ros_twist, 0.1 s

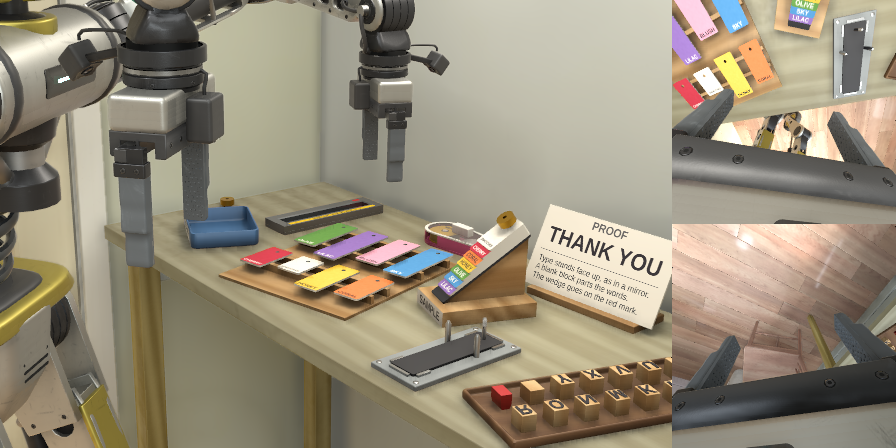R 351 -306 329, 0 0 -100, 0 100 0, 110. L 413 305 232, 0 -1 -100, 46 -89 1, 110. Base. Camera 674 -1071 608, -22 92 -32, 97 23 1

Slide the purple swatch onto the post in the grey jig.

right_twist: {linear: {x: 0.000, y: 0.000, z: 0.000}, angular: {x: 0.00, y: 0.00, z: 0.00}}
right_gripper: {position: 0.110}
left_twist: {linear: {x: -0.043, y: 0.236, z: -0.030}, angular: {x: -0.02, y: -0.03, z: 0.62}}
left_gripper: {position: 0.110}
cmd_vel: {linear: {x: 0.000, y: 0.000}, angular: {z: 0.00}}
